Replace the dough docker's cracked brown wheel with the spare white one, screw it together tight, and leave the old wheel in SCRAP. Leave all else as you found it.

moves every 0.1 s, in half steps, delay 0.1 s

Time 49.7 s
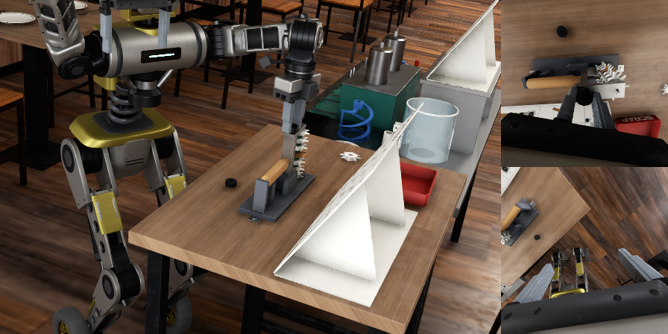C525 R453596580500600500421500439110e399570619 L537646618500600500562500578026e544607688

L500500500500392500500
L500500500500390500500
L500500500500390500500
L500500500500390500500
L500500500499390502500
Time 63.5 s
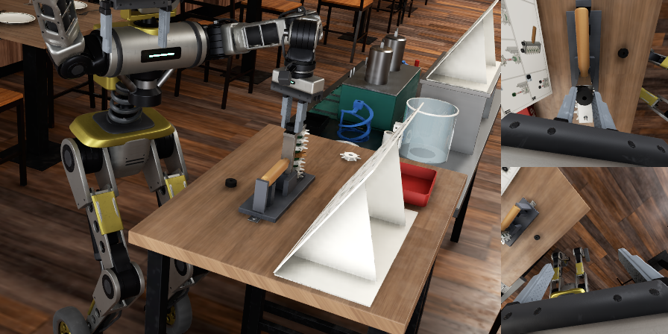C525 R453596580500600500421500439110e399570619 L537645618500600500416500554026e543603688

L500500500500394500500
L500500500500394500500
L500500500500394500500
L500500500500394500500e494486504
L500500500500394500500
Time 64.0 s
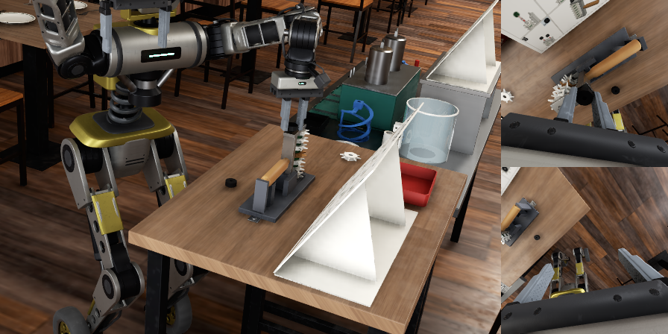C525 R453596580500600500421500439110e399570619 L537645618500600500410500457026e542601689

L500500500500394500500
L500500500500394500500
L500500500500394500500
L500500500499394502500
L500500500500394500500
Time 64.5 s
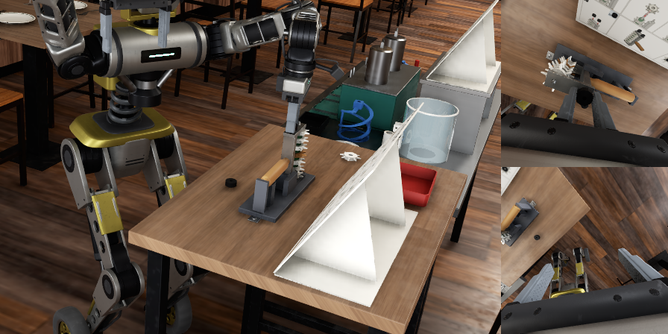C525 R453596580500600500421500439110e399570619 L537645618500600500488500401026e541598689

L500500500500392500500e490482502
L500500500500394500500
L500500500500394500500
L500500500500402500510
L500500500500438500507
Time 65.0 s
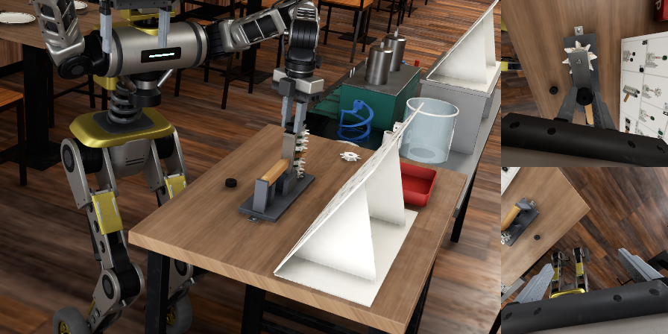C525 R453596580500600500421500439110e399570619 L537645618500600500578500437026e538594690

hold
hold
hold
hold
hold
L500500500500544500500
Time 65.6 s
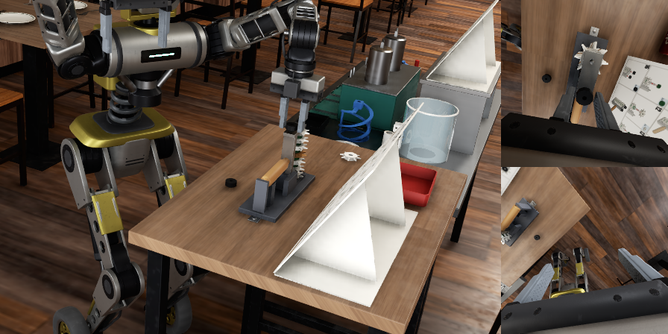C525 R453596580500600500421500439110e399570619 L537645618500600500592500461033e538593690

L500500500500590500500
L500500500500604500500
L500500500500606500500
L500502500500606500500
L500500500498606499500
